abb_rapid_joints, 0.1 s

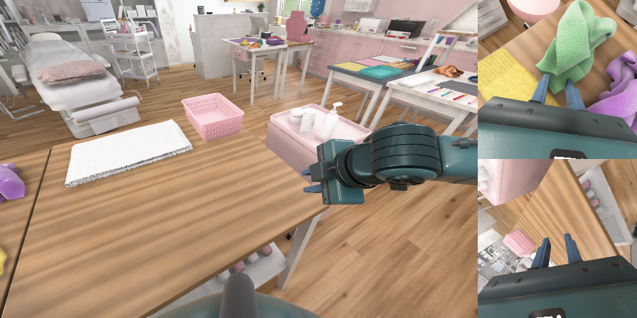R joints 94 61 -91 139 62 -73 -10, 411 -158 968, 55 20 -81, -83 0 -56, 28. L joints 83 79 -120 45 86 -28 -134, 386 842 824, 32 58 -75, 89 -45 2, 32. Torso joints 345. Base. Head 0 40. Camera 114 0 1283, 77 0 -64, 0 -100 0
T_ROB_R: MoveAbsJ [94.4,60.8,-90.7,139.5,62.1,-72.7,-10.1], vmax, fine, tool0;
T_ROB_R: g_MoveTo 28.0;
T_ROB_L: MoveAbsJ [83.3,79.4,-119.8,45.1,85.5,-28.1,-133.7], vmax, fine, tool0;
T_ROB_L: g_MoveTo 31.8;
Set_torso [345.4];
Set_base [0.0,0.0,0.0];
Set_head [0.1,40.1];

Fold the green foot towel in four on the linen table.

T_ROB_R: MoveAbsJ [94.4,60.7,-90.7,139.4,62.1,-72.7,-10.1], vmax, fine, tool0;
T_ROB_L: MoveAbsJ [81.9,78.7,-119.9,44.2,86.9,-27.2,-134.1], vmax, fine, tool0;
